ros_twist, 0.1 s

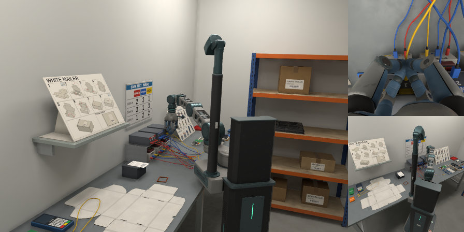R 725 197 159, 2 2 -100, -11 99 2, 0, tips 0 -8 157, 9 0 158, 0 8 158, -9 0 158. Base. Camera -1409 733 731, 95 -25 -20, -25 -97 3

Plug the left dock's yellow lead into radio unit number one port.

twist: {linear: {x: -0.016, y: -0.021, z: -0.008}, angular: {x: 0.00, y: 0.00, z: 0.00}}
gripper: {position: 0.000}
thumb: {thumb_x: 0.000, thumb_y: 0.000, thumb_z: 0.000}
index: {index_x: 0.000, index_y: 0.000, index_z: 0.000}
middle: {middle_x: 0.000, middle_y: 0.000, middle_z: 0.000}
ring: {ring_x: 0.000, ring_y: 0.000, ring_z: 0.000}
cmd_vel: {linear: {x: 0.002, y: 0.000}, angular: {z: 0.01}}
